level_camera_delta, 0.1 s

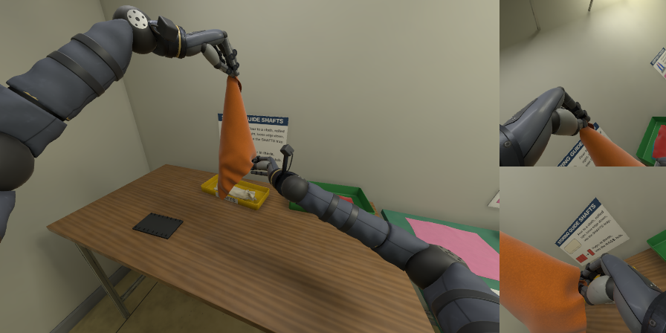R -7 255 556, -89 11 44, 45 0 90, 0, tips 16 45 122, 21 57 125, 4 56 124, -13 53 122, -28 56 110. L -42 -34 524, 55 69 46, -59 72 -37, 0, tips 10 -43 124, 20 -46 124, 4 -53 127, -13 -47 122, -28 -49 110. Base. Head 0 26. Camera 1399, 0 44 90, 100 0 0

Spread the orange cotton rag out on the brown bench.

R503499500500498498500t501509496i500492497m501498499r500500500l500500500 L502500496500501500500t507481493i499508497m501508496r500500500 B500500500
